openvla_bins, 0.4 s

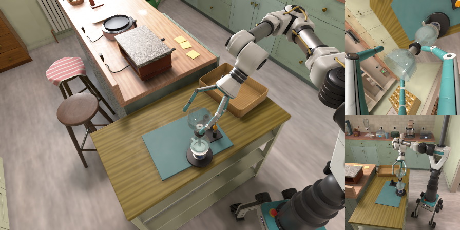R 99 25 833, -58 74 35, 73 66 -19, 125, tips 0 -68 199, 59 34 199, -61 35 200. Base. Camera 955, -9 -61 -78

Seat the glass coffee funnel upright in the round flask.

124 139 133 151 158 102 196 128 128 128 128 128 128 129 127 128 128 128 128
